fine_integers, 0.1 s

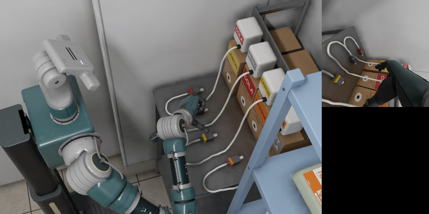R 478 -31 187, 69 -14 -71, 21 98 1, 96, tips 15 -12 123, 23 106 124, 6 106 125, -10 40 71, -21 38 66. Base. Camera 76 -665 1498, 19 47 -86, 93 -37 0
47762,-3069,18661,2548,23464,-895,9600,1513,-1220,12302,2320,10555,12428,608,10634,12532,-1020,3954,7125,-2145,3768,6619,0,0,0

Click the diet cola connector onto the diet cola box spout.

47773,-3055,18655,2545,23464,-898,9600,1492,-1200,12307,2420,10355,12528,596,10634,12531,-1020,4053,6625,-2138,3883,6090,-16,-23,1
